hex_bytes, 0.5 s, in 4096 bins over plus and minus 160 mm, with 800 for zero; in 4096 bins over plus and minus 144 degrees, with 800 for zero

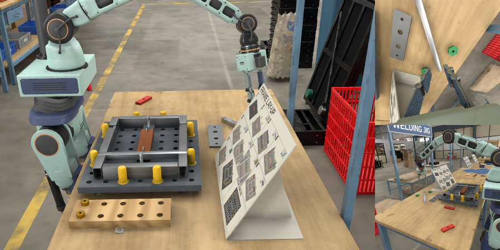R 243 566 1405, 16 96 -21, 79 0 61, 40. Base. Camera 1523, -1 42 91, 100 2 0

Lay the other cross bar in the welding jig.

856802B777FF82A803B63800800800
